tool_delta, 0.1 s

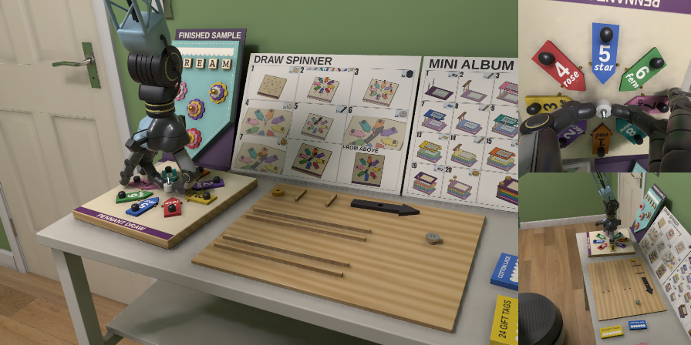R -239 461 1003, -7 100 5, -83 -8 56, 21, tips 0 -25 157, 30 110 168, 0 19 160, -30 111 167. Camera 495, -3 40 92, 100 8 0

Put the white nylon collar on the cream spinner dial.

R500500500500500500496t500501500i500500500m500498499r500500500
